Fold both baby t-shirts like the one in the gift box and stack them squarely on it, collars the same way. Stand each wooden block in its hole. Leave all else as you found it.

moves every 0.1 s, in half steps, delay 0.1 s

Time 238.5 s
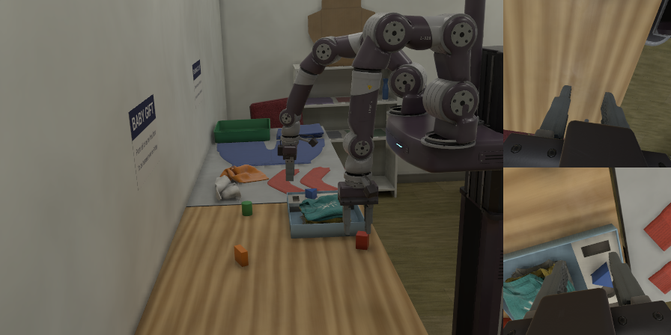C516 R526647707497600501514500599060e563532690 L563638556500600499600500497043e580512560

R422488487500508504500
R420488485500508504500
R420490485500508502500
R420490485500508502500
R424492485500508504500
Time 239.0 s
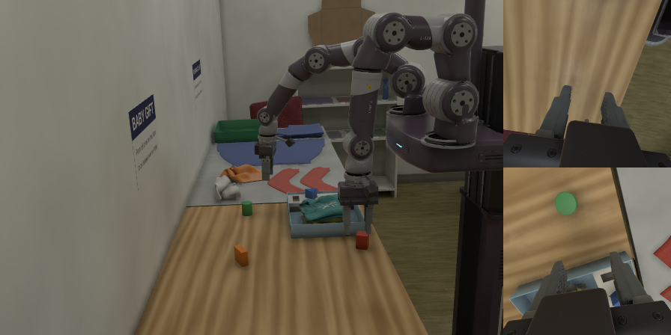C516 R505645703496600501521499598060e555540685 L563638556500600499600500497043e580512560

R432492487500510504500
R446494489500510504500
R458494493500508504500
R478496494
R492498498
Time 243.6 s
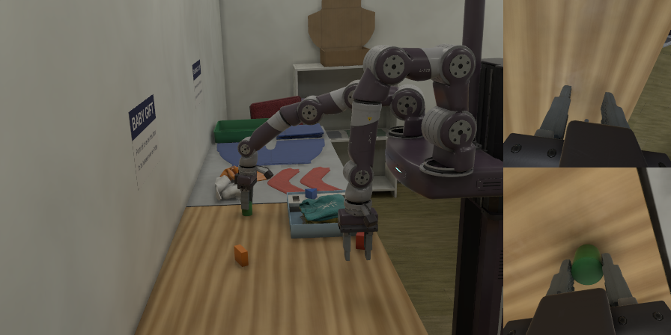C516 R488673702493600502528500596039e549580684 L563656556500600499600500497043e580531560

R502498500500500500496
hold
hold
hold
R504484498
R504468498
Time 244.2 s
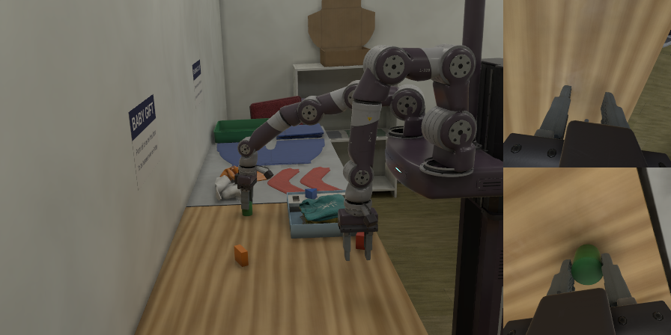C516 R489672702493600501528500596038e549578684 L563656556500600499600500497043e580531560

R504452500
R506448500
R508448500
R510452500
R518458500500502498500
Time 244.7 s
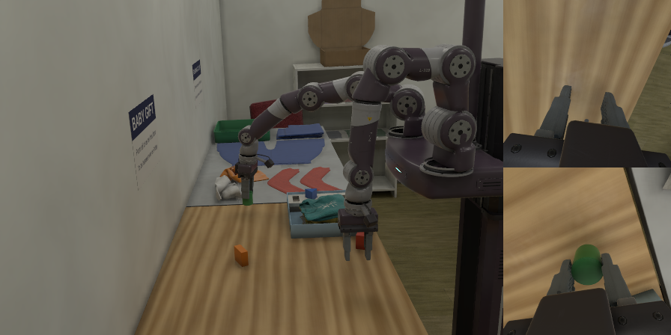C516 R490660702493600502528500596038e550566684 L563656556500600499600500497043e580531560

R530464502
R546468505500504500500
R560468507500506500500
R572470507500508500500
R578474509500508498500
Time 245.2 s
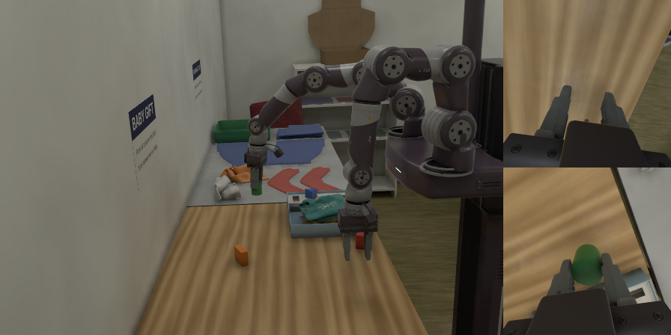C516 R502652704492600502533500595038e557549685 L563656556500600499600500497043e580531560

R580482509500508498500
R578488509500508498500
R578494507500508498500
R578498507500508498500
R580498507500510498500
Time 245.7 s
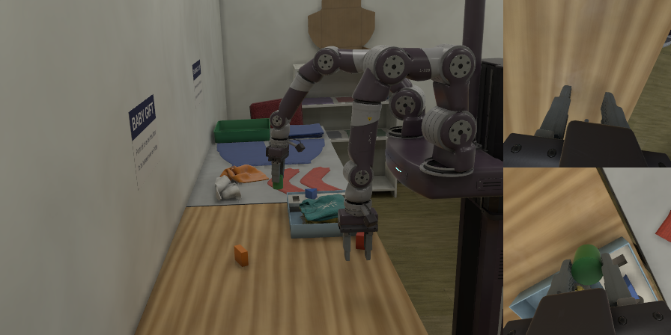C516 R523649706493600503539500592038e566537686 L563656556500600499600500497043e580531560

R582498507500512498500
R584498507500512498500
R584500507500512500500
R582500507500514500500
R578498507500514498500
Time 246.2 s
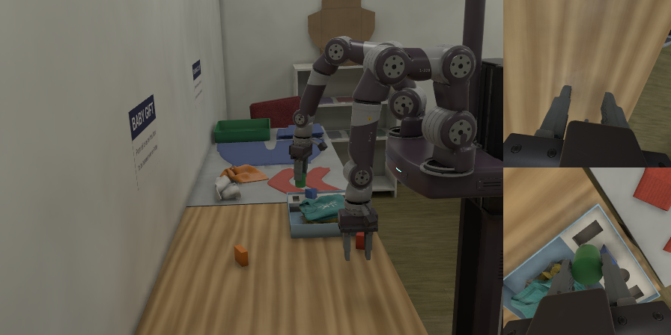C516 R544649708493600503550500587038e576530689 L563656556500600499600500497043e580531560

R572498507500514498500
R566500505500512498500
R560504505500512498500
R556510505500512500500
R546516505500512500500
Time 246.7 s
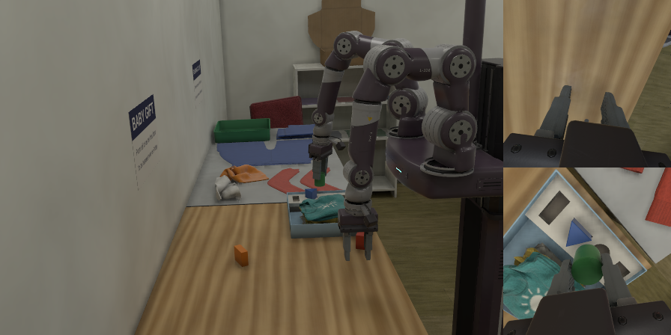C516 R561650709494600504559500581038e584528692 L563656556500600499600500497043e580531560

R536522503500508500500
R520524502500504500500
R510524500
R504524500
R502524498
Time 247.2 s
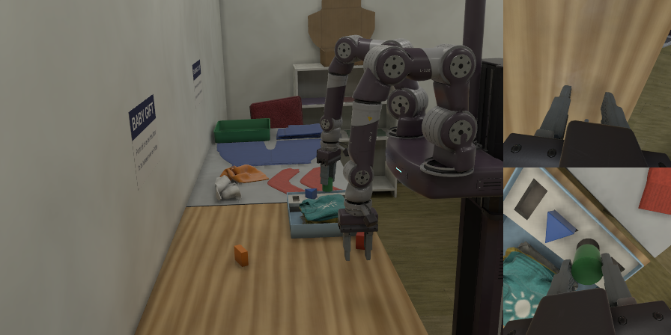C516 R566657710494600504562501578038e584533695 L563656556500600499600500497043e580531560

R502522498500502500500
R502516500
R502508500
hold
hold
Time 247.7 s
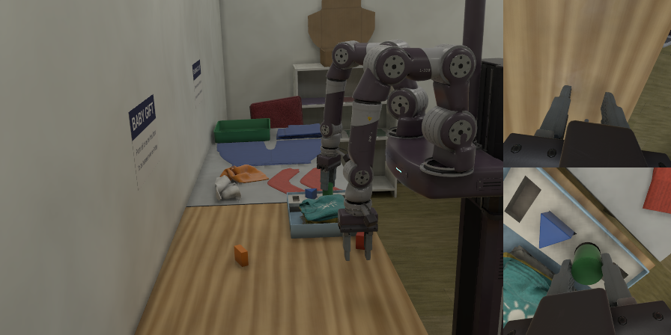C516 R566661710495600504563501578038e582536696 L563656556500600499600500497043e580531560

hold
hold
R502498498
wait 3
R500500500
R500504500
R500506500
R502506500
R502506500
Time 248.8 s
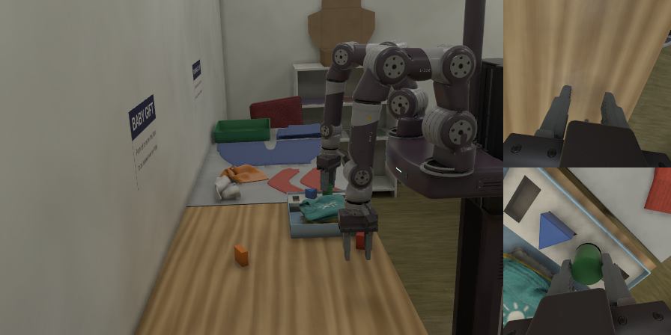C516 R565662710495600504563501578038e582537696 L563656556500600499600500497043e580531560

R502508500
R502508498
R502510498
R500510500
R502510500
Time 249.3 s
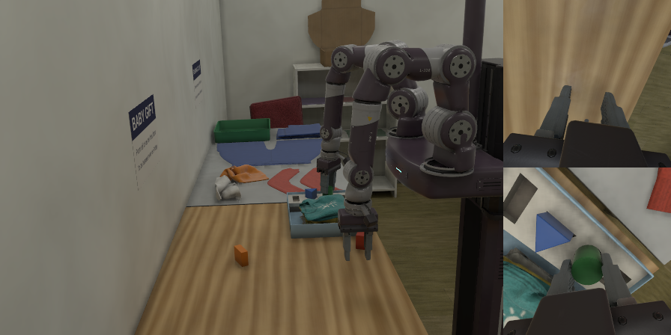C516 R566665710495600504563501578038e581540697 L563656556500600499600500497043e580531560

R502508500
R500504500
R500504500
hold
hold
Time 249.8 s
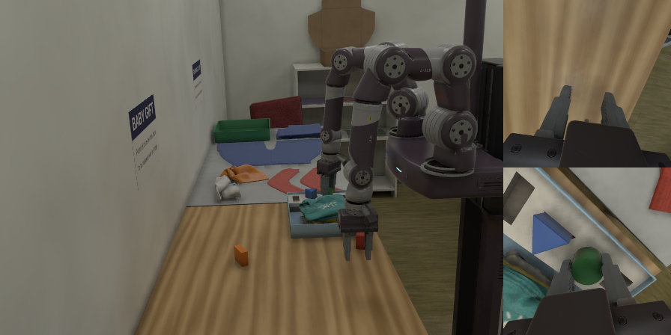C516 R566666710494600504563500578038e581541697 L563656556500600499600500497043e580531560

R500502500500500500514
R500500500500500500509
R500498500
hold
hold
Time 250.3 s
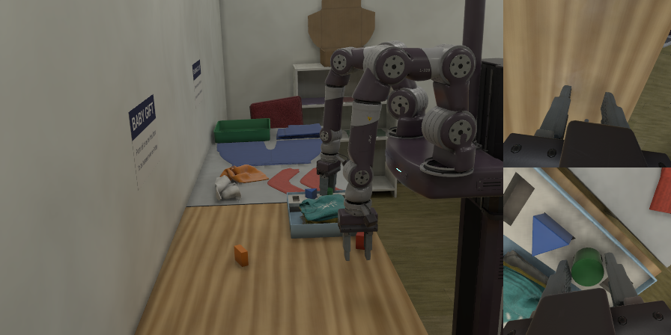C516 R565666710495600504563500578047e581541697 L563656557500600499600500497043e580531560

R502496498500500500504
hold
hold
hold
hold
R502488500
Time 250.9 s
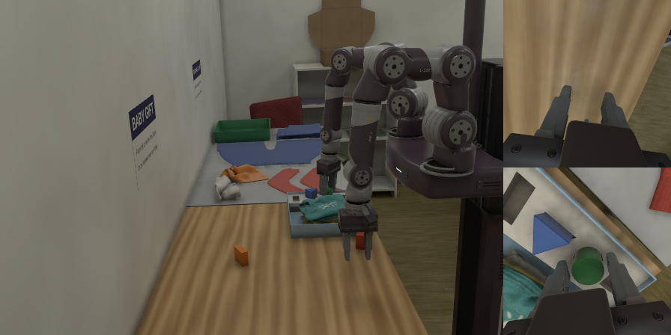C516 R566666710495600504563500578051e581541697 L563656556500600499600500497043e580531560

R502476500
R502466498
R502458498500500500503
R502458500
R502466500
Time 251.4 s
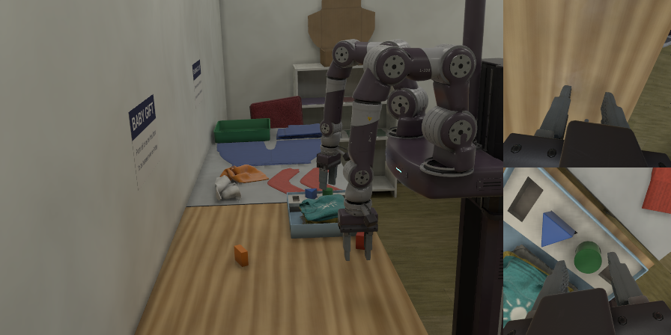C516 R566657710495600504563500578054e583533695 L563656556500600499600500497043e580531560

R502482500
hold
hold
R500498498
hold
R500494486500498498500
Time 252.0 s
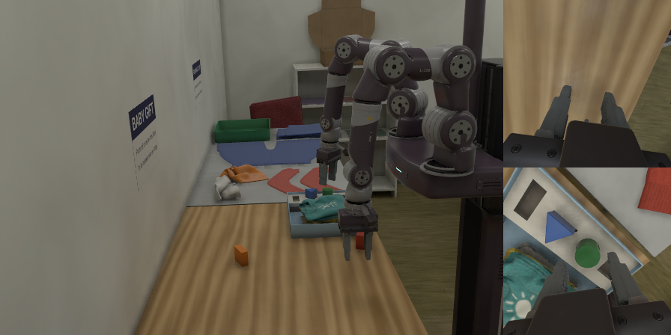C516 R565655710495600504563500578054e584531695 L563656557500600499600500497043e580531560

R497486464496494492500
R495480438494490488500
R493474418492490486500
R492474408492490486500
R494480402492490486500
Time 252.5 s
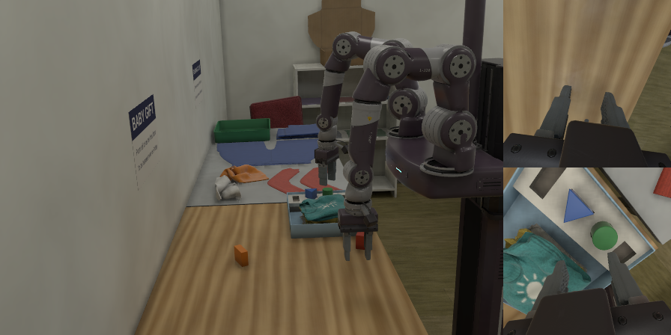C516 R564651696504600500558498582054e580526684 L563656556500600499600500497043e580531560

R498488400492490488500
R502494398492490492500
R510498392492490494500
R516500386492490494500
R520502382492490494500
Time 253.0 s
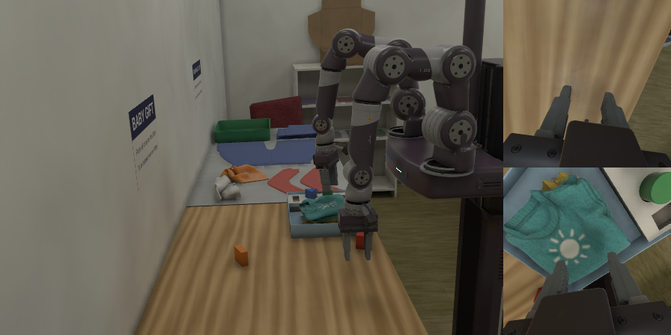C516 R564649669513599496550497587054e576525666 L563656556500600499600500497043e580531560

R524502380492490494500
R526504386492490496500
R526504394492492496500
R526504406492492494500
R525506420492492494500
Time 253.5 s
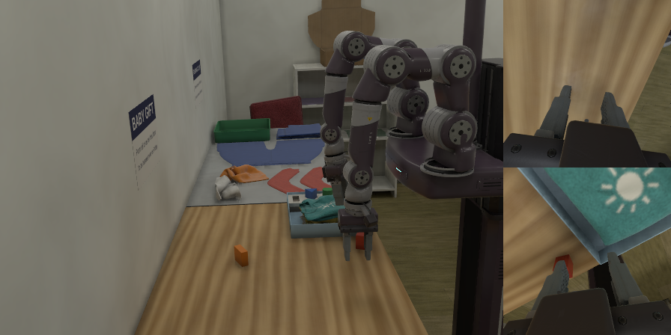C516 R571650640518598494542498591054e577526646 L563656556500600499600500497043e580531560

R523510438492492496500
R521518450
R521528458496500498500
R519538464
R518544472
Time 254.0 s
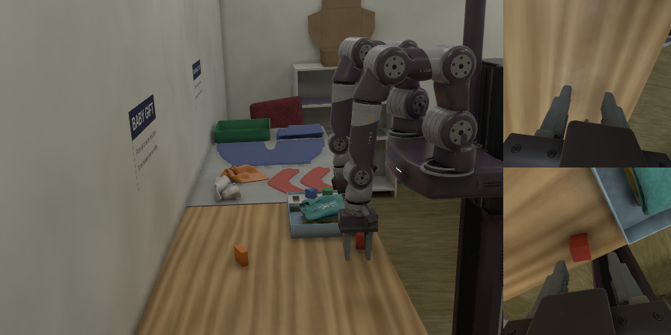C516 R576656625521597492538499592054e578533636 L563656556500600499600500497043e580531560

R516544480
R514540488
R510536494
R508532498
R506530500
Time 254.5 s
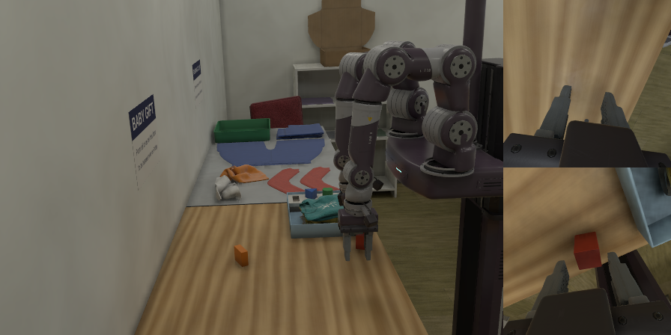C516 R580667621521597492538500592054e578543633 L563656556500600499600500497043e580531560

R504528500500500502497
R504522500
R502514500
hold
hold
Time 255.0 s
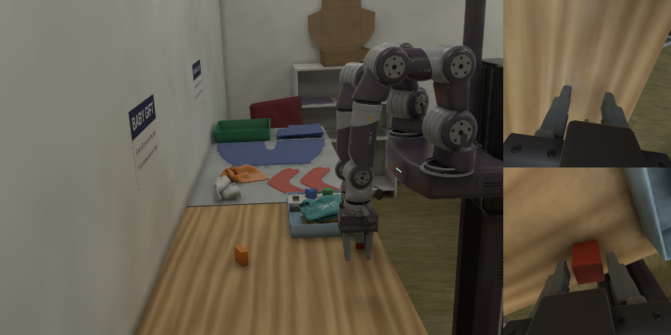C516 R580673621521597492538500592051e578548632 L563656556500600499600500497043e580531560

R502498500
hold
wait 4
R502500504
hold
hold
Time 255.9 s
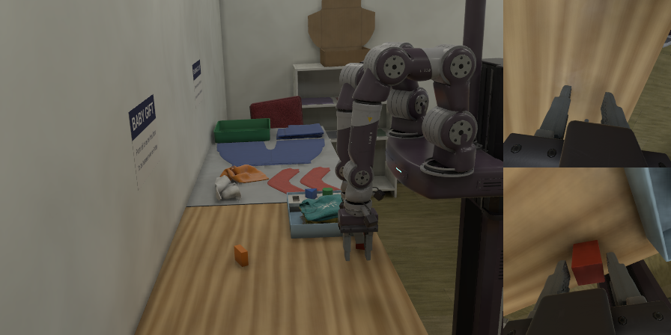C516 R580673621521597492538500592051e578548632 L563656556500600499600500497043e580531560

hold
R500498500500500500496
hold
hold
hold
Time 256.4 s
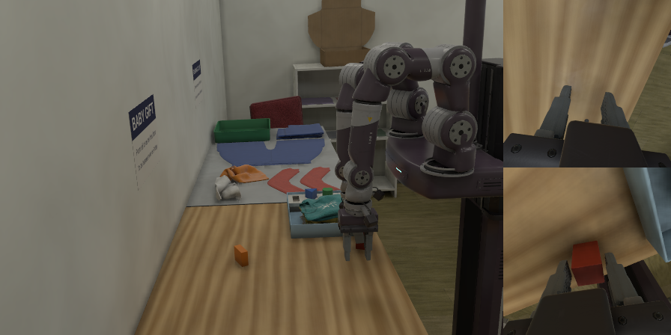C516 R580673621521597492538500592047e578548632 L563656556500600499600500497043e580531560

R502498500500500500496
hold
R502500500498500500495
hold
R502498500500500500496
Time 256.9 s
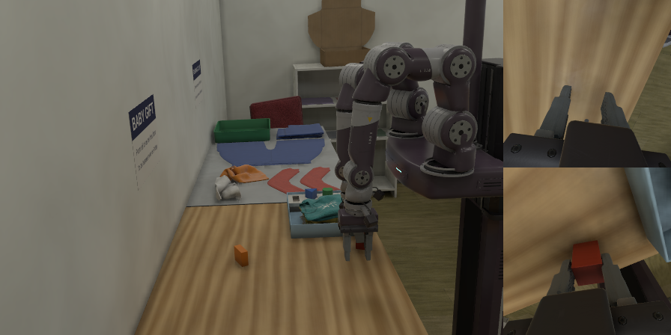C516 R580673621521597491538500592038e578548632 L563656556500600499600500497043e580531560

hold
R502498502500500500496
hold
hold
hold
R500488502
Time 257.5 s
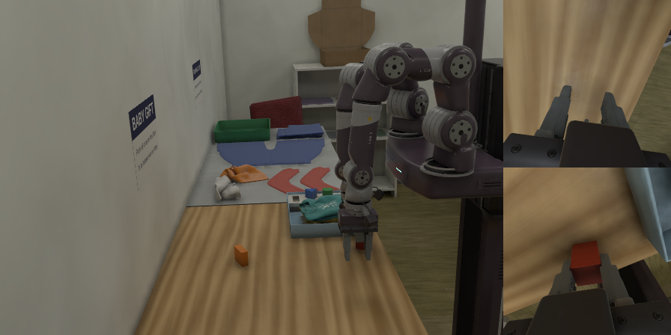C516 R580673621521597491538500592035e578548632 L563656556500600499600500497043e580531560

R498474502
R496462502
R496456502
R494454504
R494456506
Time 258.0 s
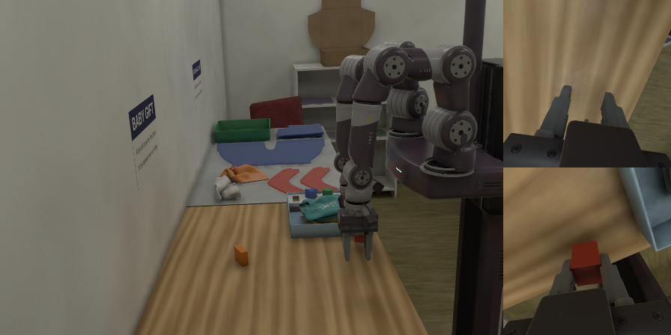C516 R579665621521597491538501592035e578539634 L563656556500600499600500497043e580531560

R490456514500498500500
R486456524502494500500
R481456538502494500500
R481458550502494500500
R485466560500492500500
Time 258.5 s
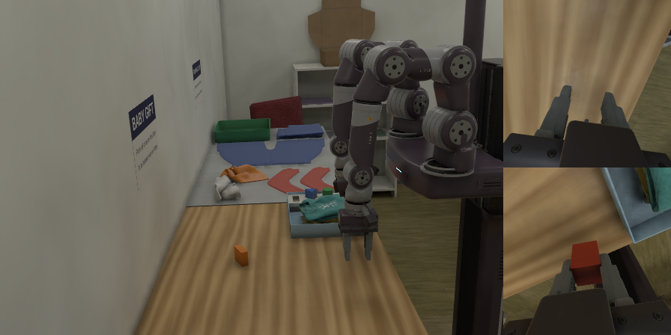C516 R575653628521597491535501594035e578528641 L563656556500600499600500497043e580531560

R489476564502492500500
R495488570502492500500
R501496574502490500500e497494546
R505498582502488500500e499496550
R505498590504488500500e497496556
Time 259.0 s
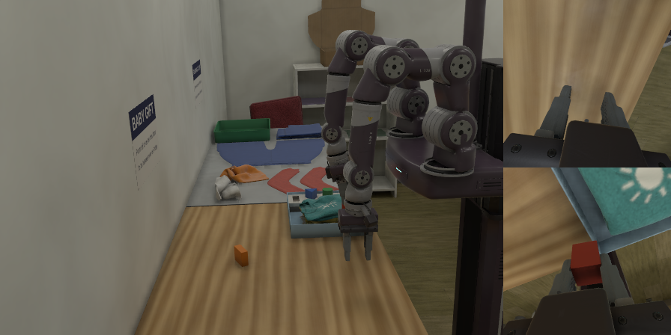C516 R573648645521597492528502596035e578525655 L563656556500600499600500497043e580531560

R508500598504488500500e497498560
R508500600504488500500e499500564
R508500602504488500500e503500566
R506500602504488498500e505502564
R508500598504490498500e507504560
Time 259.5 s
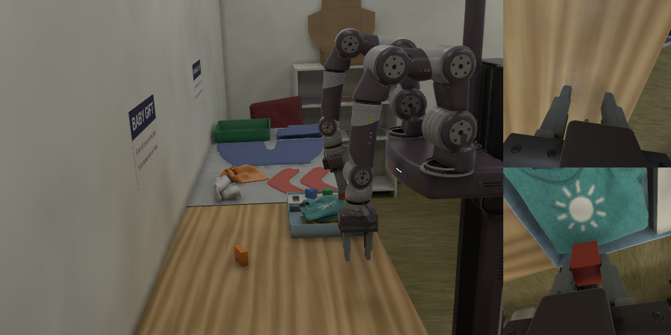C516 R574648671522597494518502598035e578525672 L563656556500600499600500497043e580531560

R508498596504490500500e511502556
R507498586504488500500e511506550
R507500578504488500500e509508544
R509502570504490500500e509510540
R515506566e511512540
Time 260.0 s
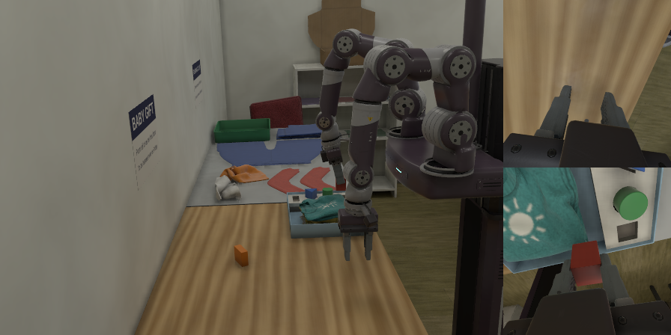C516 R575648694522597497508501600035e581526686 L563656556500600499600500497043e580531560

R519510562502494500500e513516538
R523514556502494500500e511518538 Le492498498
R521518544502494500500e507520532
R516520530e504520522 Le494500500
R510522516
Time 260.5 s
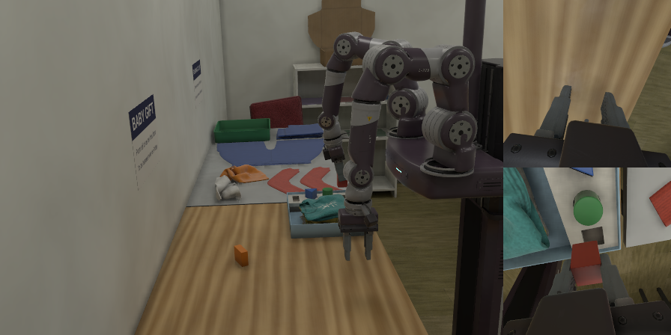C516 R580652708522597498504501600035e583530695 L563656557500600499600500497043e579531559

R506522506500498500500
R504524502
R504524500
R502522500502500500500
R502516500
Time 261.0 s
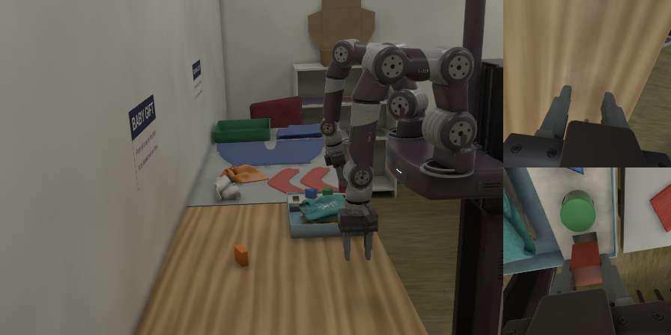C516 R581659709523597499503501600035e582536698 L563656557500600499600500497043e579531559

R502508500
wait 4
R502498498
hold
hold
R502498498
hold
hold
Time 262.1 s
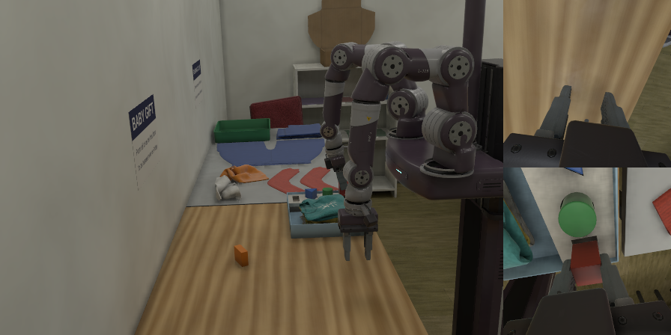C516 R581661709523597499503500600035e581537698 L563656556500600499600500497043e579531559

R502500498
R502504500
R502508500
R502508500
R500508500
R500510500
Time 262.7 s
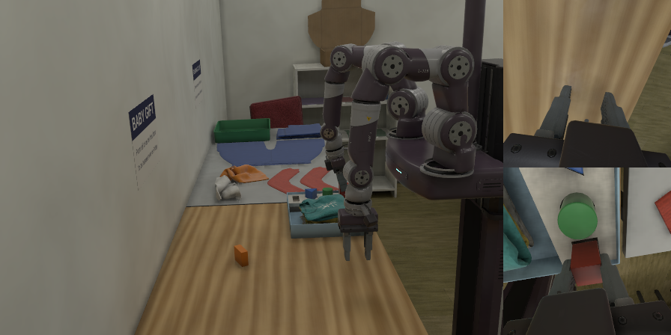C516 R581663709523597499503500600035e581539698 L563656557500600499600500497043e579531559

R502510498
R502510498
R502508498
R502508500
R502506500
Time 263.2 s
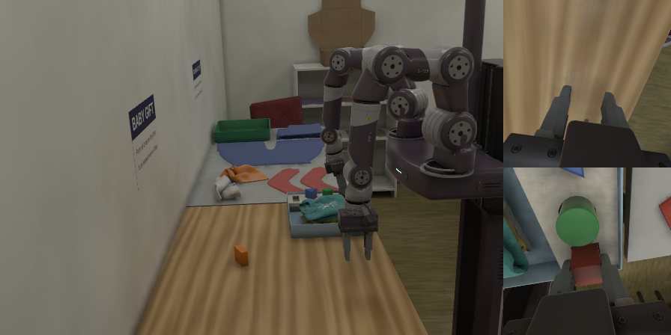C516 R581666709523597499503500600035e580542699 L563656556500600499600500497043e579531559

R502506498
hold
hold
R502500498500500500514
R502498498500500500509
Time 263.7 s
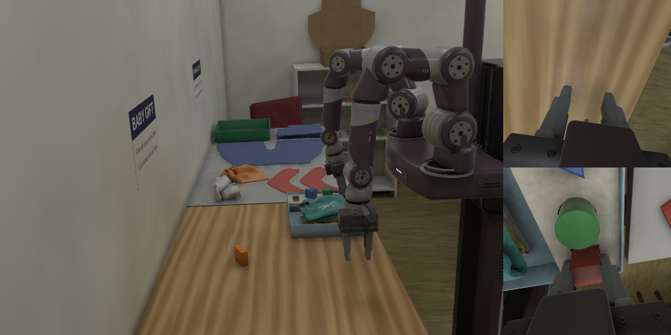C516 R581667709523597500503500600036e580543699 L563656556500600499600500497043e579531559

hold
hold
hold
R500498500500500500505
hold
R502498500
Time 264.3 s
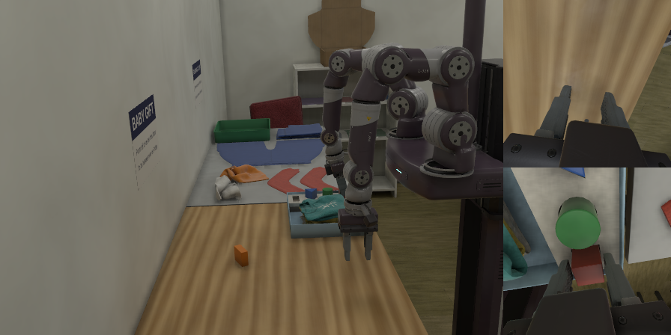C516 R581667709523597500503500600049e580543699 L563656556500600499600500497043e579531559

hold
R502496500
R500488498
R498476498500500500503
R498464498
R496458500
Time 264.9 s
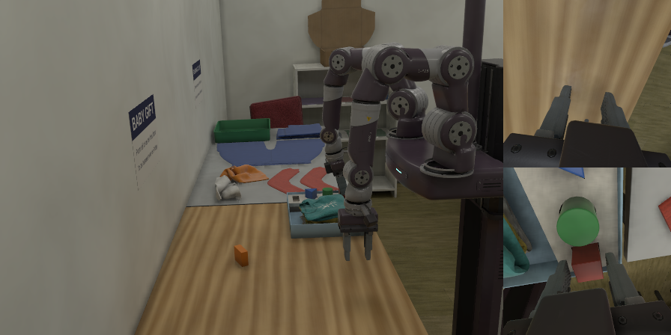C516 R581663709523597500502500600052e580539698 L563656557500600499600500497043e579531559

R496458500
R498466498
R500480500
R502492500
hold
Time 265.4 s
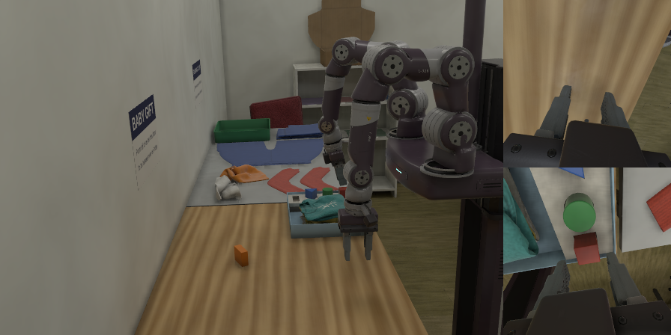C516 R580655709523597500502500600052e582533696 L563656556500600499600500497043e579531559

hold
R486494484498496504500
R469486469498494508504
R457480453498492510500
R451478445496492510500
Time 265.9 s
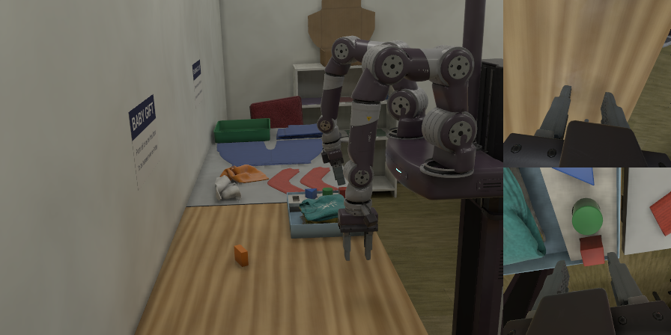C516 R575653705520598499500501600056e581530691 L563656557500600499600500497043e579531559

R443478437496490510500
R437478433496490510503
R437482429496492510500
R437486427496492510500
R437490427496492510500
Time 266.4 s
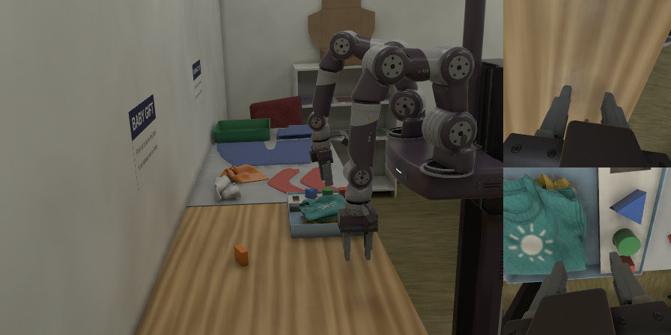C516 R559648688512599499491502600059e576526678 L563656556500600499600500497043e579531559

R437496425496490510504
R435498425496490510500
R435500423496490510500
R435500419498490510500
R433500417498488510504
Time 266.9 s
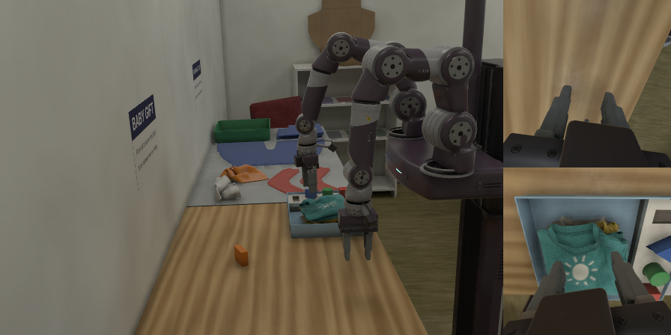C516 R542648669504600499482502598063e570528665 L563656556500600499600500497043e579531559

R431502417498488508500
R431502417498490508500
R431502417498490510500
R431504417498490510503
R431506417498490510500
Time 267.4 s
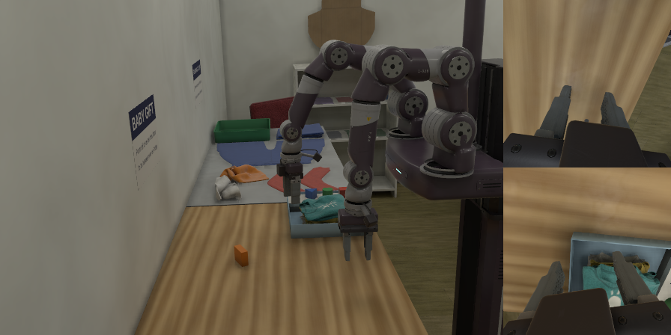C516 R524649647497600499472500596070e563534652 L563656556500600499600500497043e579531559

R431506417498490510500
R429510417496490510500
R427514415494492510500
R425518415494492510500
R427520415494492510503
